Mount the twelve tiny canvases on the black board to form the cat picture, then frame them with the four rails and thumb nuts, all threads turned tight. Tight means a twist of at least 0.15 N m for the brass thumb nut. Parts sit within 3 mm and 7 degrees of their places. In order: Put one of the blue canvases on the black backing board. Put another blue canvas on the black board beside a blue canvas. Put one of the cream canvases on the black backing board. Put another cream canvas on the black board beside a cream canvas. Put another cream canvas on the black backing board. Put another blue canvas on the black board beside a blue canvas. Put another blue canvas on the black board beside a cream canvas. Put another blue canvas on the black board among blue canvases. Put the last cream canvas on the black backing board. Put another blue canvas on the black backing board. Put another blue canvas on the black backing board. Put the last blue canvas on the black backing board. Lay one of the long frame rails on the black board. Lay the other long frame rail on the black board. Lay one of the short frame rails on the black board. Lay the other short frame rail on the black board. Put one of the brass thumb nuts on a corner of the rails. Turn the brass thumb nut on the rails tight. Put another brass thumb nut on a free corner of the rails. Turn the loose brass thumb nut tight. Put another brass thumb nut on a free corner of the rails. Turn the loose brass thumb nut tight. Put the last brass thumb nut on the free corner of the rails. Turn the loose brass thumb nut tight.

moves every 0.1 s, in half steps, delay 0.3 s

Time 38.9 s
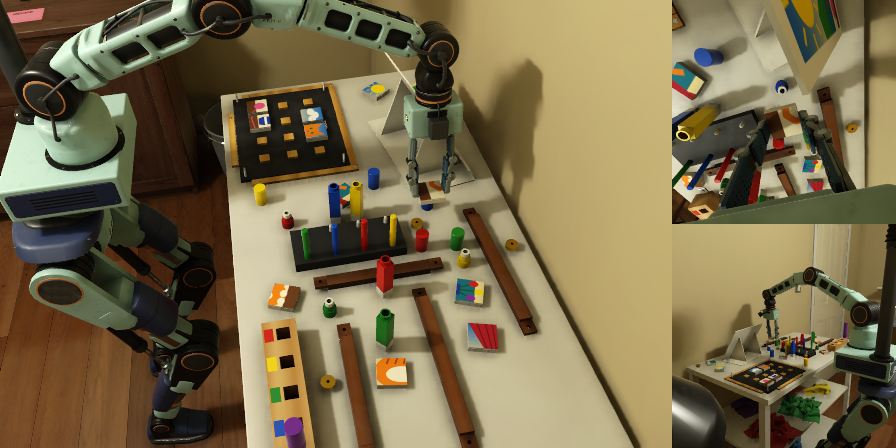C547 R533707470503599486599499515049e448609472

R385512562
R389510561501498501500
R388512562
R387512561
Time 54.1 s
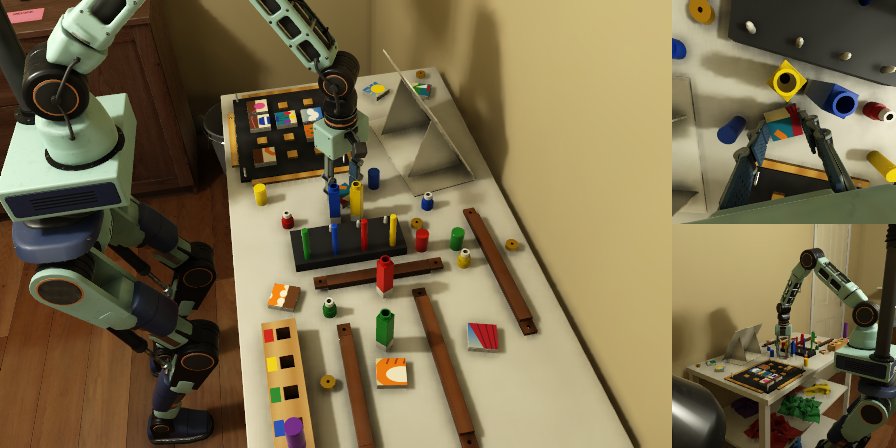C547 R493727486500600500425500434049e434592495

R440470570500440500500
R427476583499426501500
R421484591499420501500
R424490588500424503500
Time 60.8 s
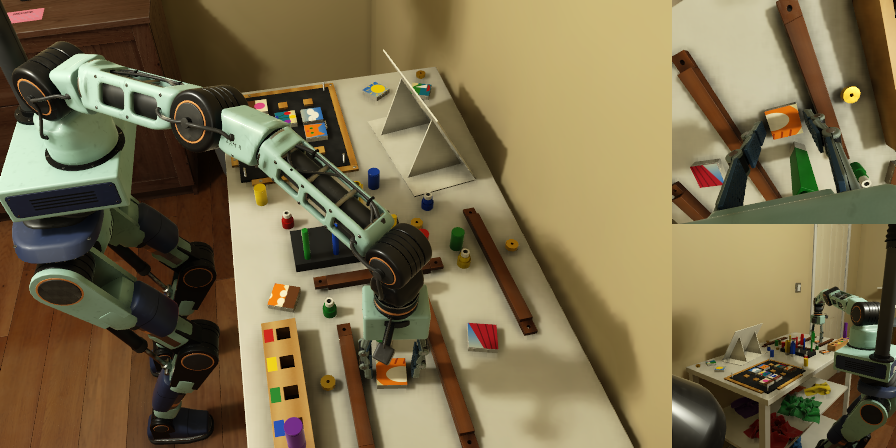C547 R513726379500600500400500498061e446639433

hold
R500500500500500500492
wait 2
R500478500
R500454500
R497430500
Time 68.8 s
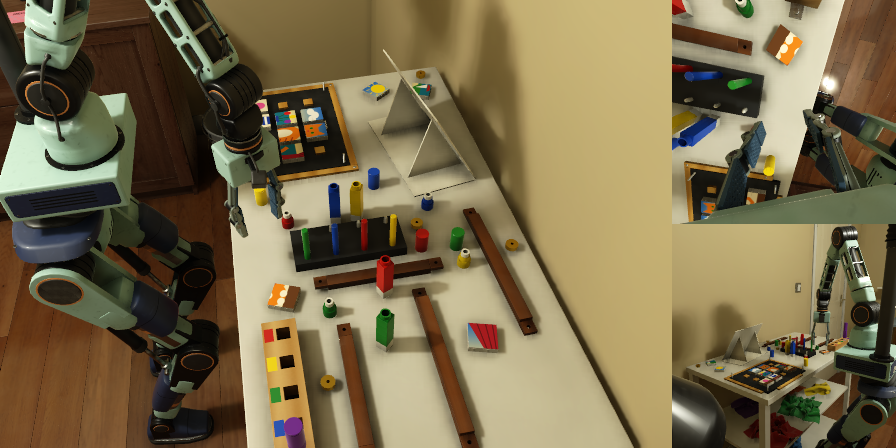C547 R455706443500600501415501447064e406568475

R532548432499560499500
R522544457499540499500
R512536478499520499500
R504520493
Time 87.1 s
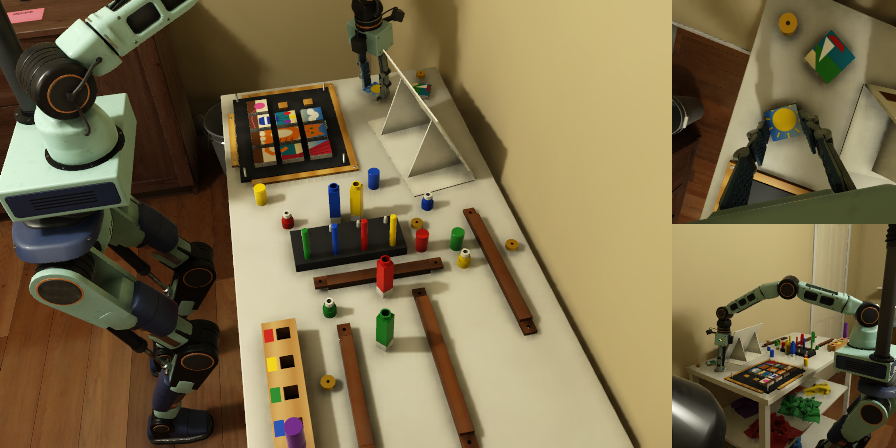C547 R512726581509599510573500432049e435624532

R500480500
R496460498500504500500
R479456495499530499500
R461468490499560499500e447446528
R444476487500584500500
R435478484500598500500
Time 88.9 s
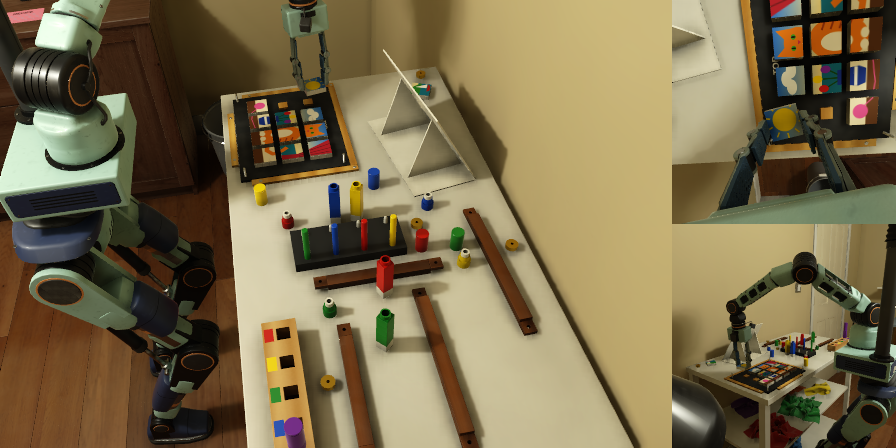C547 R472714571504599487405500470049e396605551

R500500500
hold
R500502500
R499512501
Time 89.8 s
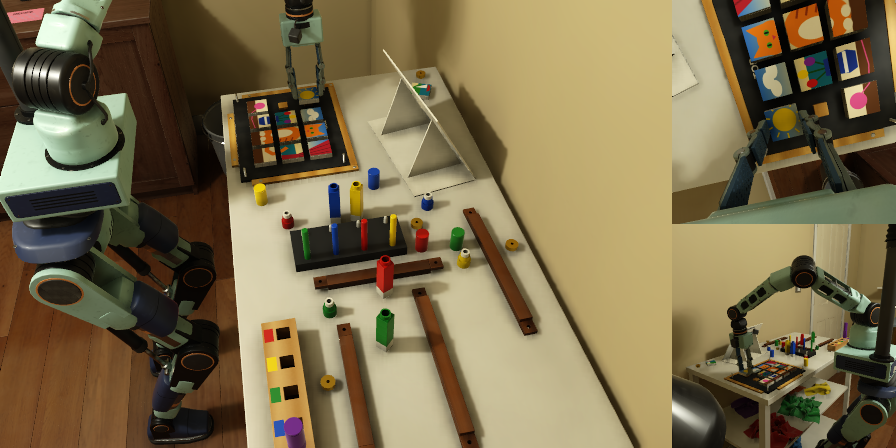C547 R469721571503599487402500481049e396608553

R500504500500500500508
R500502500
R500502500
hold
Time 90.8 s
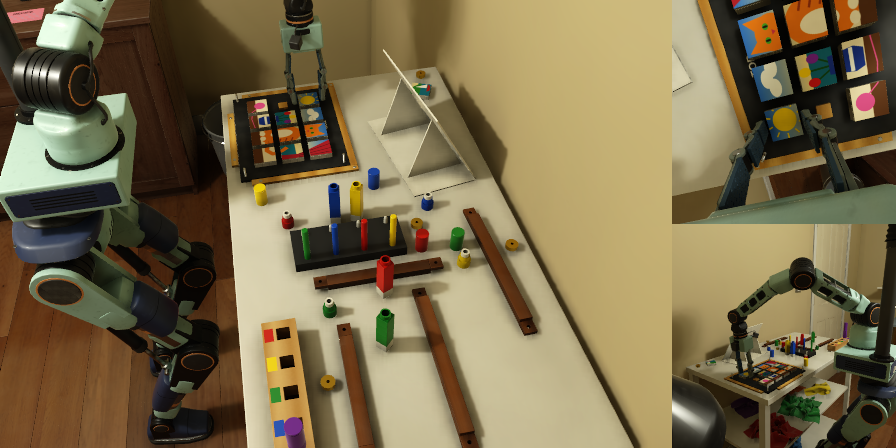C547 R469724571503599487402500481057e396610553

R558464506489472497500
R586472512482460495500e539544507
R606478516479450492500e551560507
R611486516482446490500e552560503
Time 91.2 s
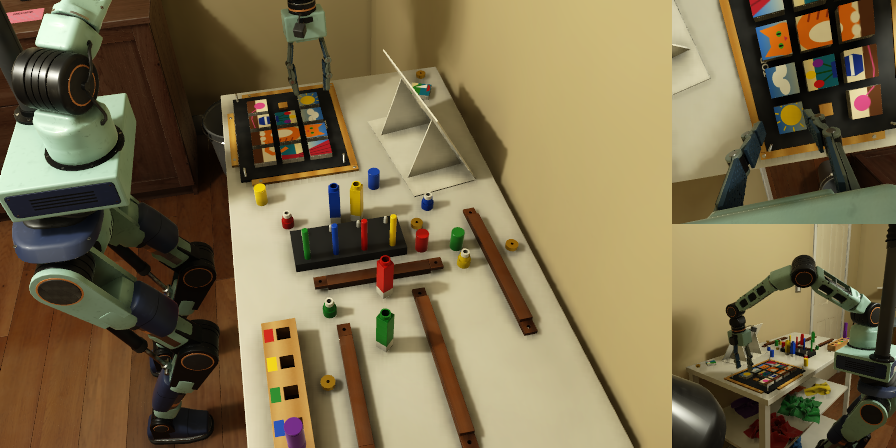C547 R473717571505599485404501474064e396608552

R616490515482444487500
R617492516482444484500
R617498519485444481500
R617504519489444480500
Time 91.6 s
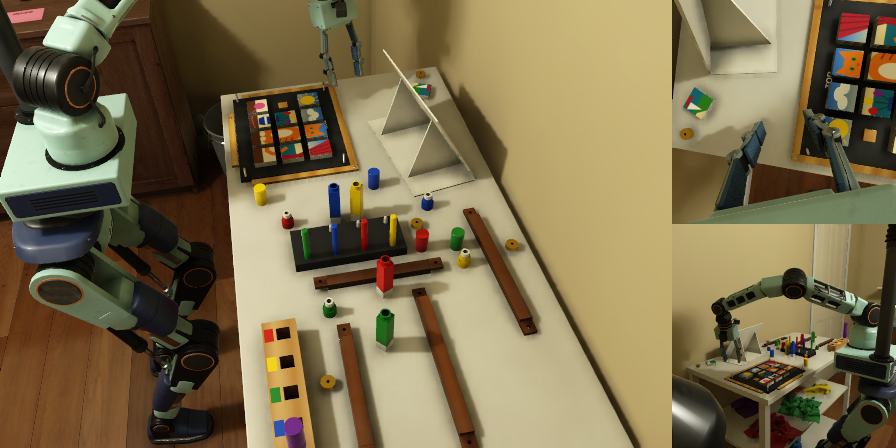C547 R496712574519595475420500440064e407619553

R617508519489444480500
R603516516492450480500
R586522515496458482500
R555526511499472487500
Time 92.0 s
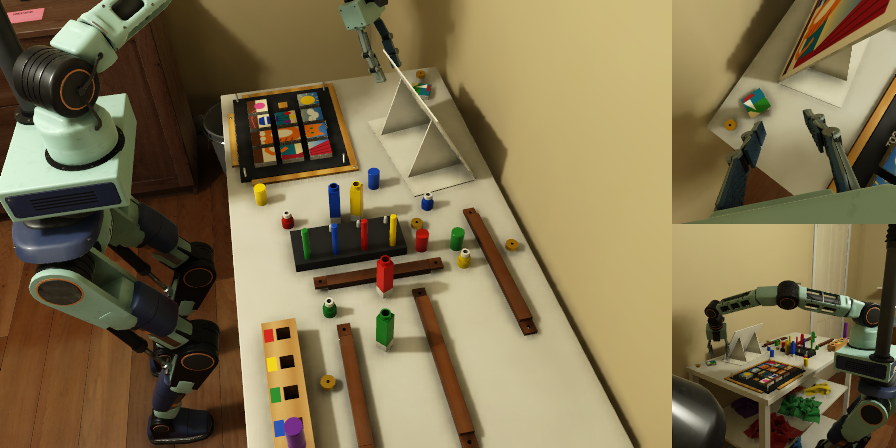C547 R521712578541588477451499413064e418631550

R528530506499484493500
R510520505
hold
hold
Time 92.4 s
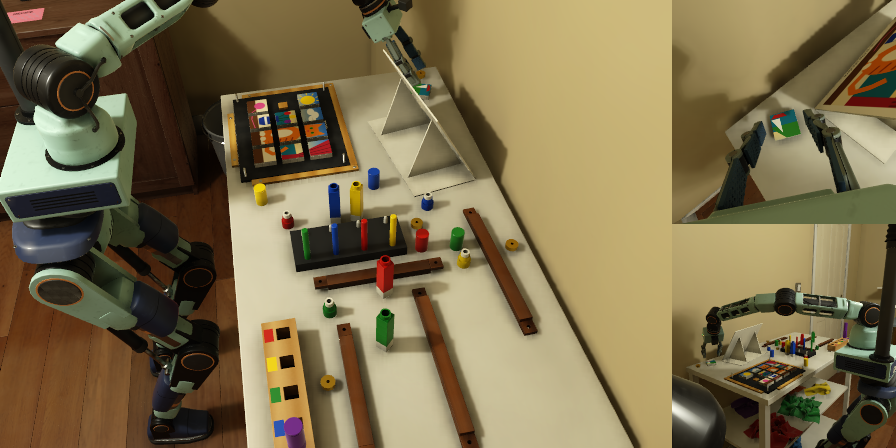C547 R537717581555583486476499403064e425638547

R500500500
R500504500
R499518499
R499532499501502499500
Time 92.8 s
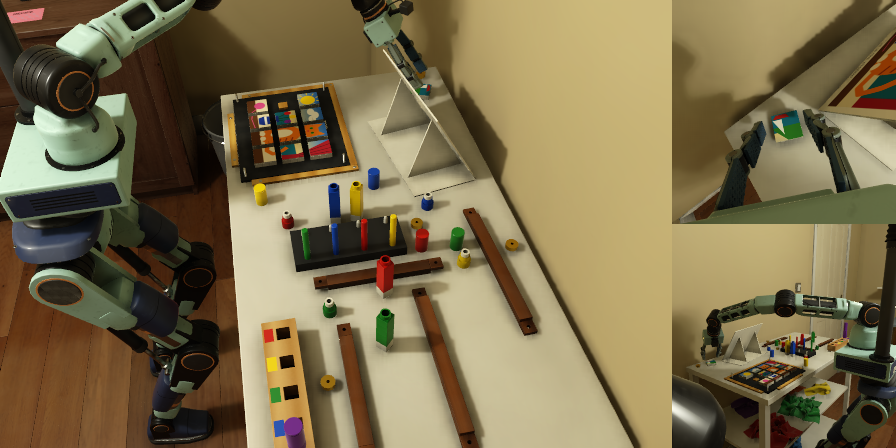C547 R538719581556582487477499403064e425640547

R500534500
R500528500500500500478
R500516500
hold
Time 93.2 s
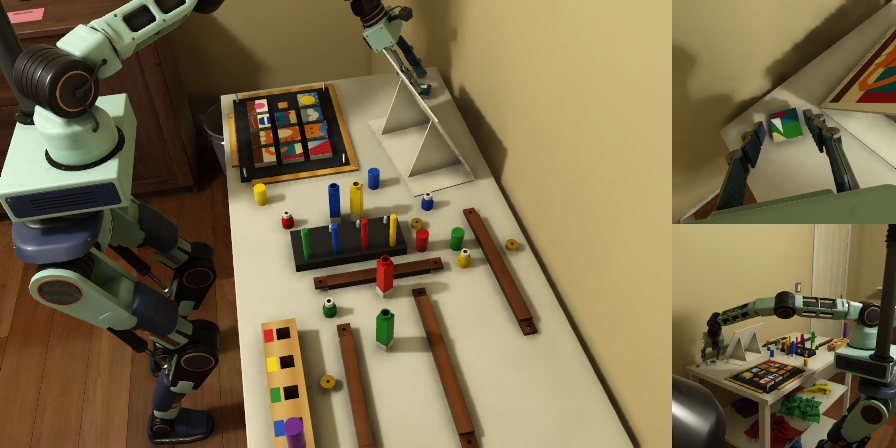C547 R538723581556582487476500403064e425642547

hold
hold
R500480500
R497460500500498500492
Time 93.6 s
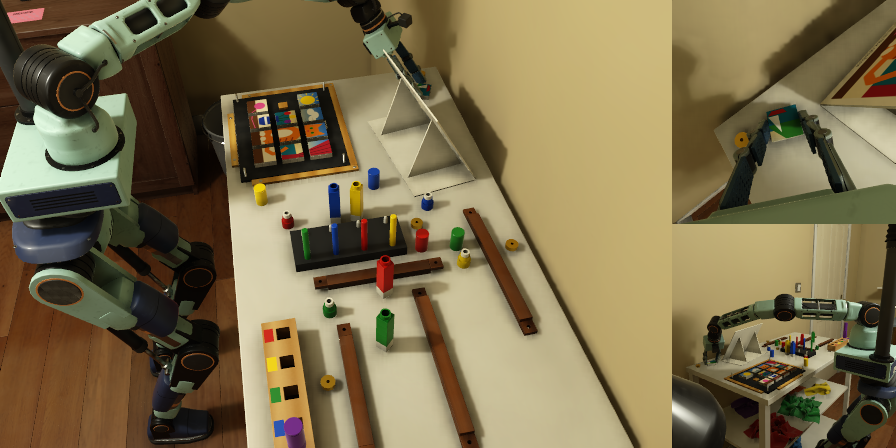C547 R538726581556582487477500403049e426645547

R487454498500482500500
R473462495500464500500
R465466495501456501500
R458460493500446503500
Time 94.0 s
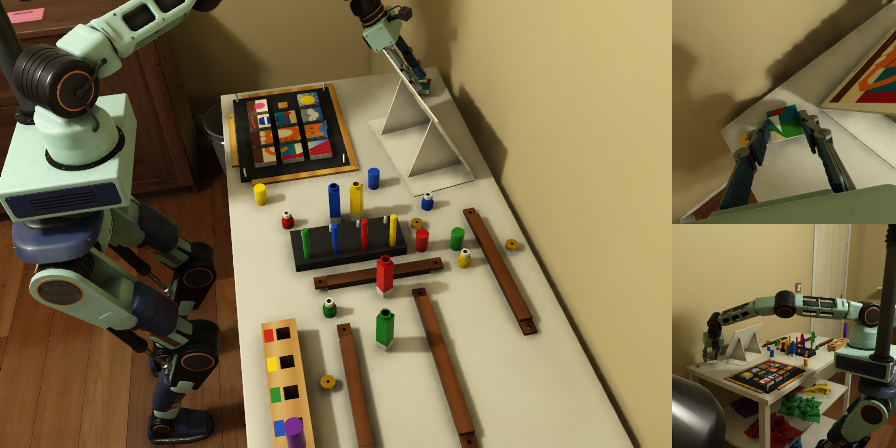C547 R537721581556582488479500402049e425641547

R447454490498434504500
R435446490500422503500
R435446493500420503500
R441450496500422503500e547426349
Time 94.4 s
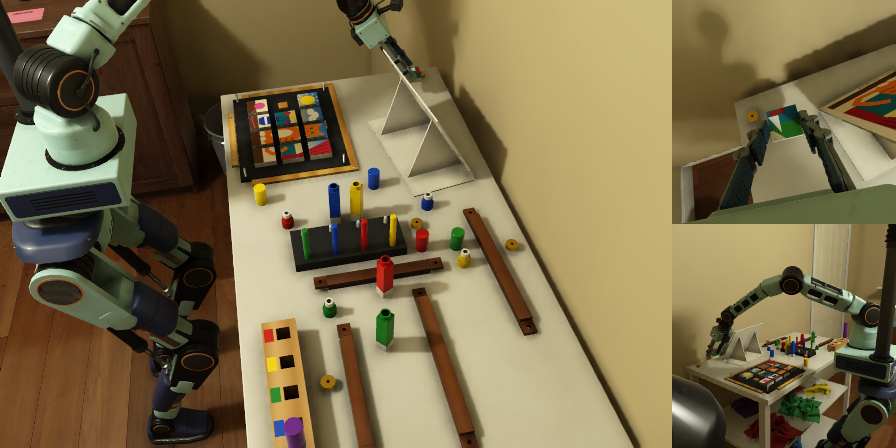C547 R529712580557582510517500401049e419616544

R441456496500424503500e542458364
R438478493501420501500e547486370
R437498491503416503500
R431512491501410504500
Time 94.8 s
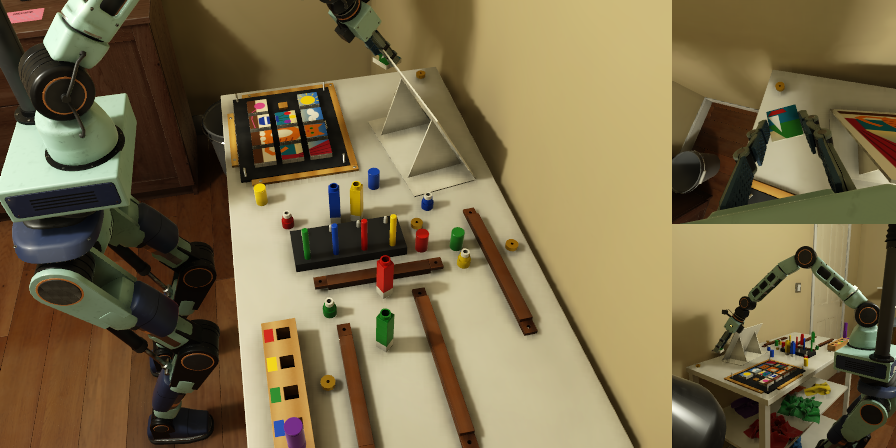C547 R515701578542582539568499427049e426592515

R424520487501400504500
R416528483503394503500
R416530481503392503500
R416530481500392503500
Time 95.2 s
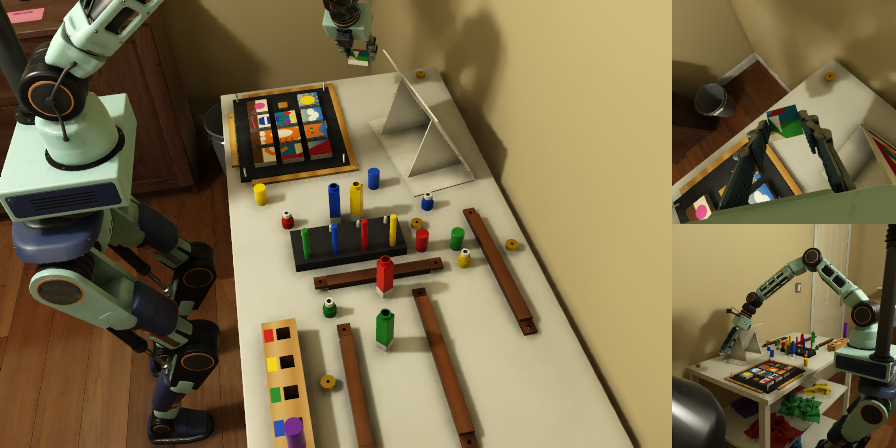C547 R500700577510583556599499484049e436593491

R414532479498392504500
R414534479498392504500
R416532478499392501500
R419532478499394501500
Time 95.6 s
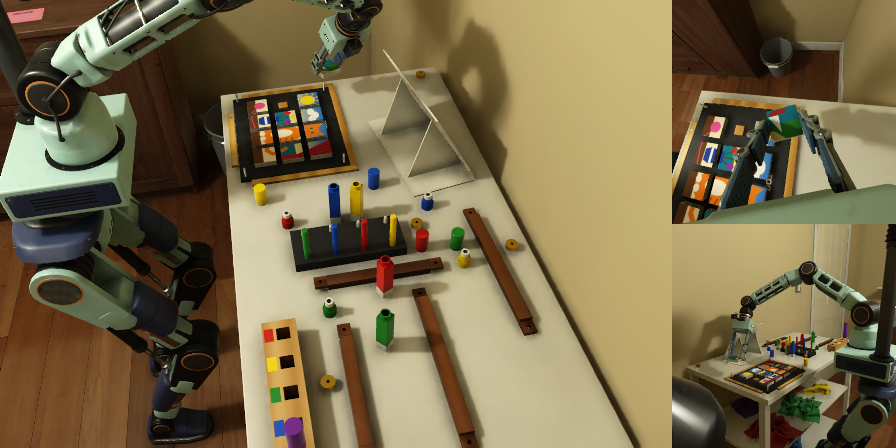C547 R481706573466582546579499561049e448608485

R428532480497406503500
R445534483496428501500
R465534489497458500500
R483528494500480500500
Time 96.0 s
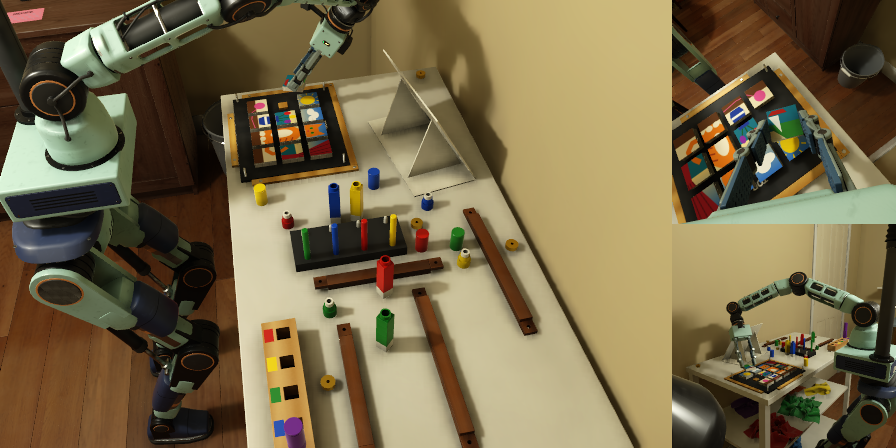C547 R463712569443582507511499599049e451621499

R496516496
hold
R500500500500500500500
hold
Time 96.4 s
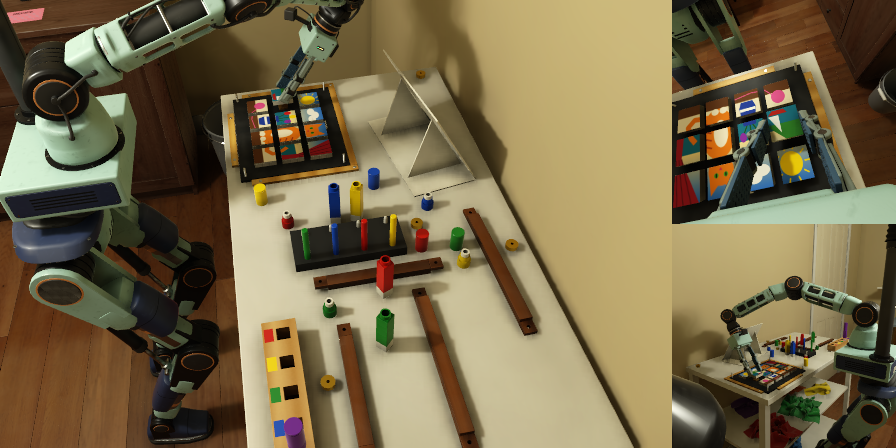C547 R457718567444582490482500598049e450626508

R500504500
R503514500
R503520500
R501520501
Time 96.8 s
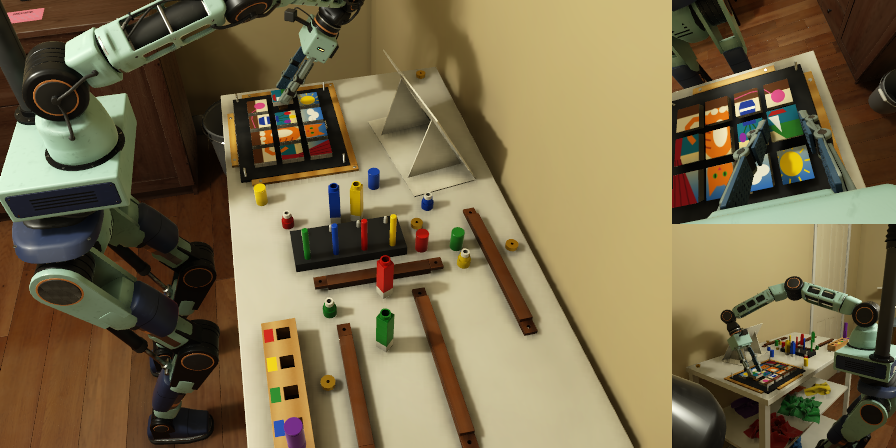C547 R457719567444582490482500598049e450626508

R500516500
R500510500
R500506500500500500510
R501506501
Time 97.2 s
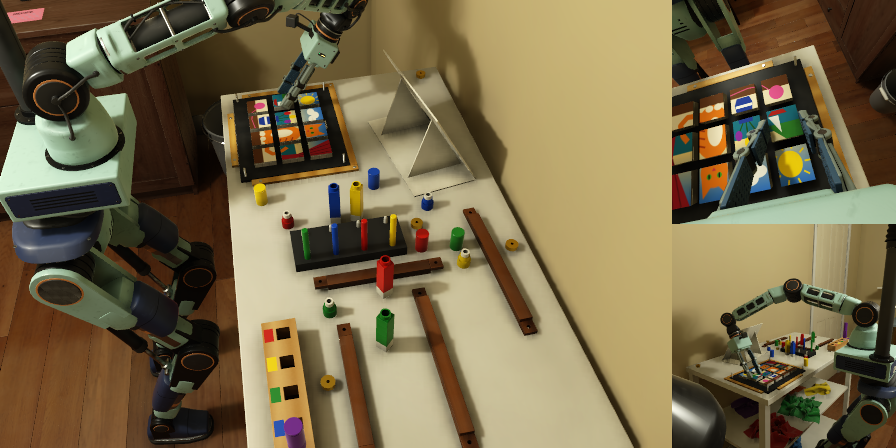C547 R457723567443582490482500598049e450629509

hold
R500502500
hold
R499500499500500500492
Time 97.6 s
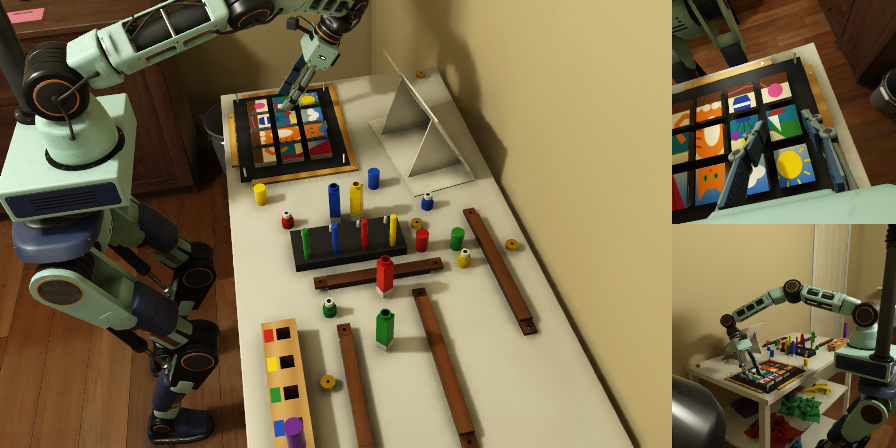C547 R457724568443582490482500598059e450630509

hold
R500500500
hold
hold
hold
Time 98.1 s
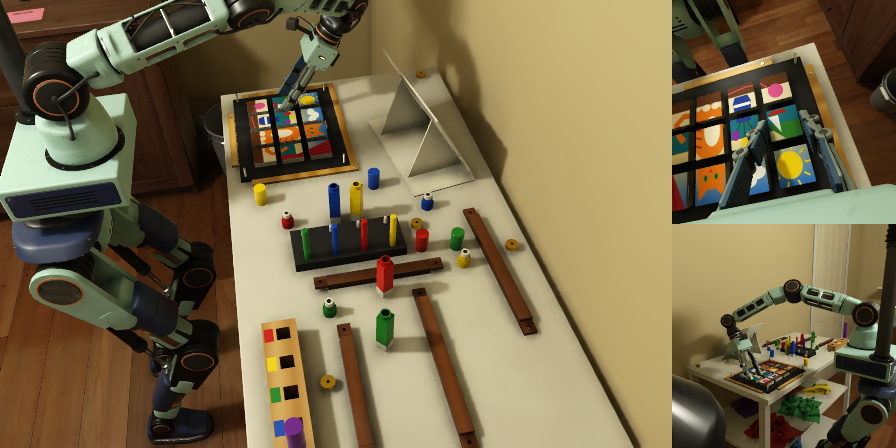C547 R457724567443582490482500598051e450630509

R500480500
R500462500500500500487
R500452500
R500458500
R501474499
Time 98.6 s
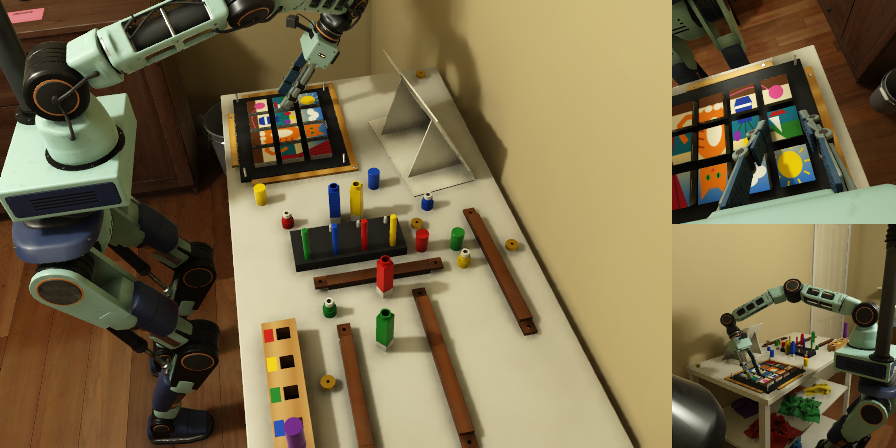C547 R457721568443582490482500598051e450629509

hold
R500500500
hold
hold
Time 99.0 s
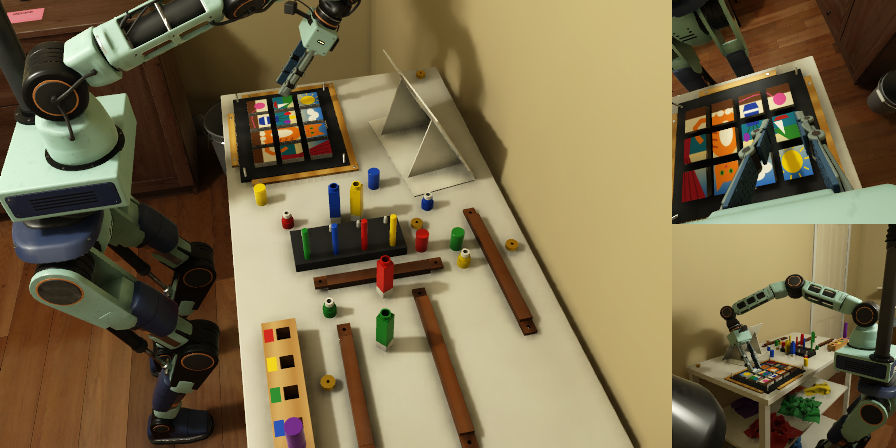C547 R457714567444582490482500598038e449624508

hold
B500498500
B500492500
B500484500
B500477500
B500472499
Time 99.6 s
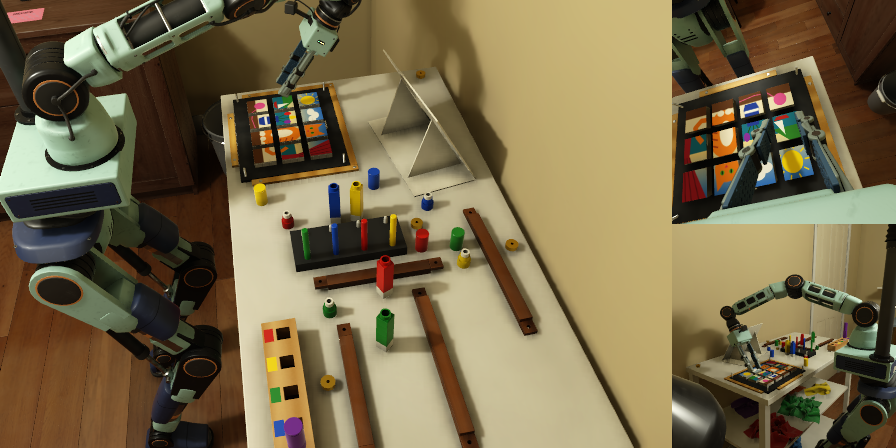C547 R457714567443582490482500598038e449624508

B500470499
B500469500
B500472500
B500477500
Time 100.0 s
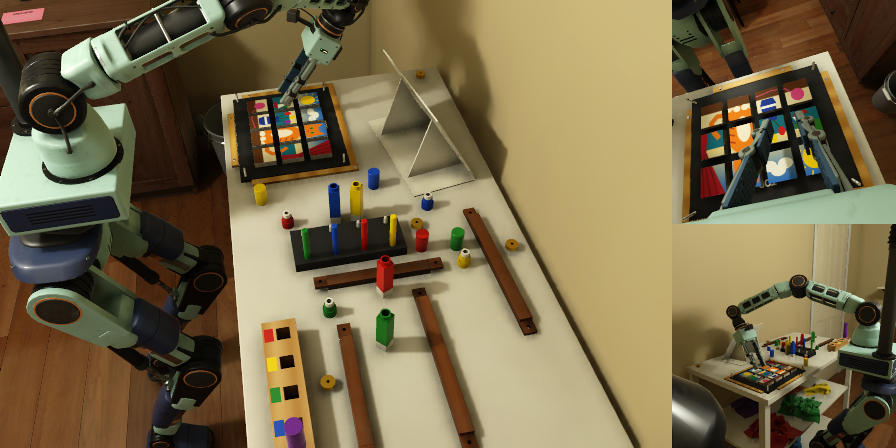C547 R459714556443582490482500598038e451624499

B500484499
B500492500
hold
hold
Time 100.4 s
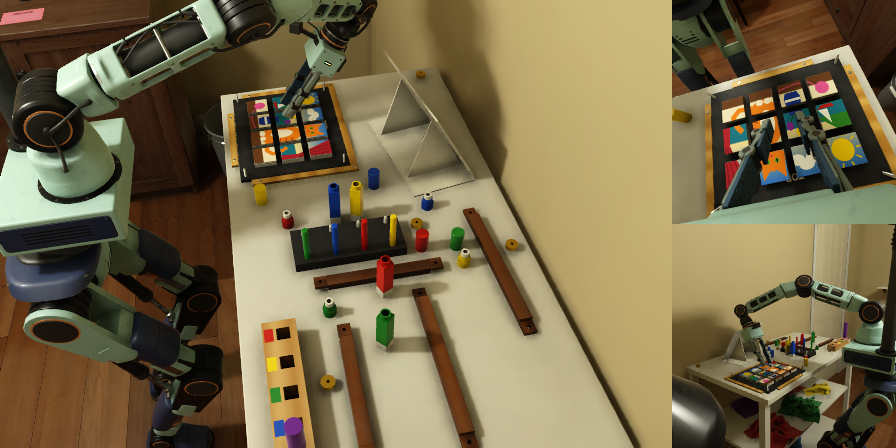C547 R461714545443582490483500598038e453624486

hold
hold
R502498496500504500500
R509492480500518497500
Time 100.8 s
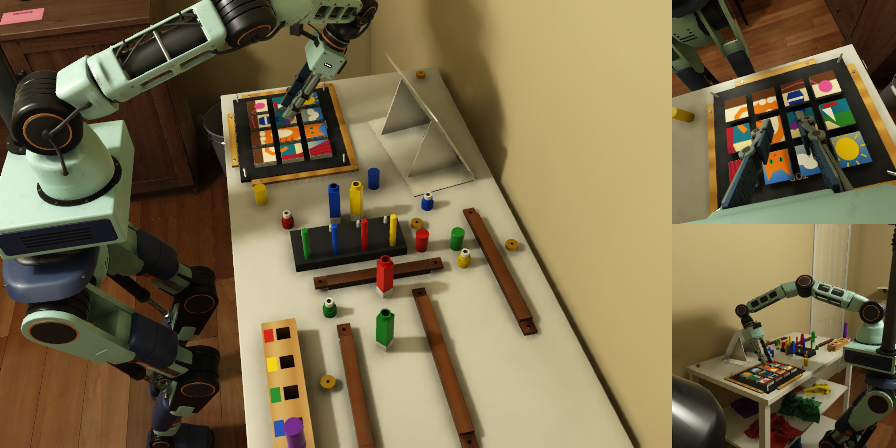C547 R461714544443582490482500598038e454624484

R520484460500538494500
R533478436500560492500
R542478416499578490500
R549476401496592490500
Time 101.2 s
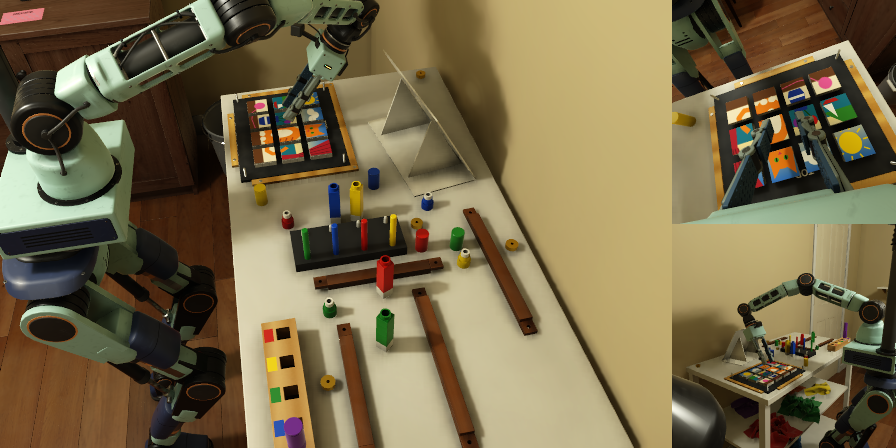C547 R463713541444583495492500600038e454622481

R552476395495598489500
R553476393490602490500
R553478393490602493500
R555478393489600494500
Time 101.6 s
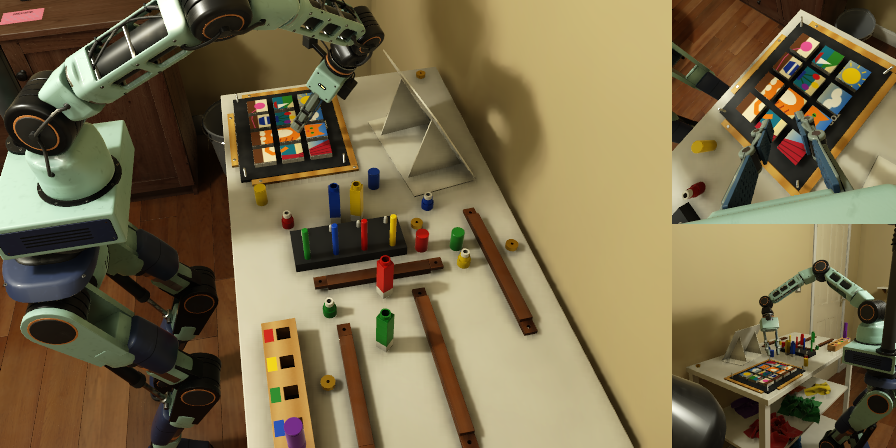C547 R473708522458587526552500586038e450604455

R555478390486598497500
R555478390484600498500
R555478390484602501500
R554478388486600505500
